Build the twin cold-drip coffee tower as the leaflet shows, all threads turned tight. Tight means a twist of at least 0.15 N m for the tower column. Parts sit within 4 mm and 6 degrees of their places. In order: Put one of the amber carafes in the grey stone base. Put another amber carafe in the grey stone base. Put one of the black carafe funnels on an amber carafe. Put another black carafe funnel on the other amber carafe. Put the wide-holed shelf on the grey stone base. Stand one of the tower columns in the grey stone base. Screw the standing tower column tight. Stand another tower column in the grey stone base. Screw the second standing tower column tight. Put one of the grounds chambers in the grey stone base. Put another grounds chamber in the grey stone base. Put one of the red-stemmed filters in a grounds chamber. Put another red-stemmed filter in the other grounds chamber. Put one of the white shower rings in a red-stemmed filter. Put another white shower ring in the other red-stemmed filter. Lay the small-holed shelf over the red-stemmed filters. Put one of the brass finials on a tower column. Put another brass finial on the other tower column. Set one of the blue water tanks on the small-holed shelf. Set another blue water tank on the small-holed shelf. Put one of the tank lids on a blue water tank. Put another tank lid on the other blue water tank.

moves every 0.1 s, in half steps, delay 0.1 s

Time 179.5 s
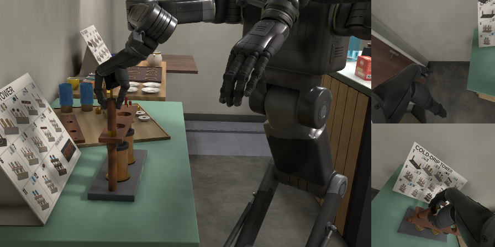C519 R460570489500600501402500520013t513532624i523562626m506559625r490542556l478542551e471521562 L532548439500600500569500572096t515512623i521394624m504394625r487393622l472396602e628492447

Rt502499500i500502500m500502500
R502494498t501499500i500502500m500502500
R502478500t501495500i500505500m500505500r500499501l500499501
R502458500t501489499i500510499m501512499r500497503e500470496
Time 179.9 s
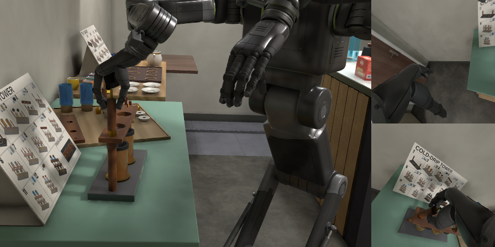C519 R460570489500600500402500521019t514530624i523565626m506563626r490542556l478542551e471521561 L532548439500600500569500572096t515512623i521394624m504394625r487393622l472396602e628492447

R502434502t501490500i500508500m501513499r500498506l501498505e500436496
R502422506t501495500m500508500l501499504e502416500
R500436512m500501500r500500503l501498504e500432506
R498466520r500500502l501499503e496466512
